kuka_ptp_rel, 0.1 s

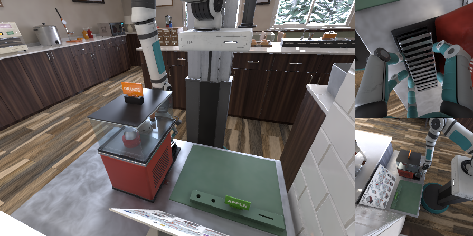R joints 24 70 120 -16 -23 61, 408 -123 51, 23 1 -97, 34 -94 7, 73, tips 0 -40 145, 65 -17 147, 39 51 147, -22 18 142, -21 -7 140. Torso joints 847. Base. Camera 976 197 576, -79 -32 -53, -35 93 -4

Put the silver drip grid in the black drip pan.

PTP_REL {A1 -0.21, A2 0.06, A3 -0.41, A4 -0.34, A5 0.90, A6 0.61}
GRIP(57.9)
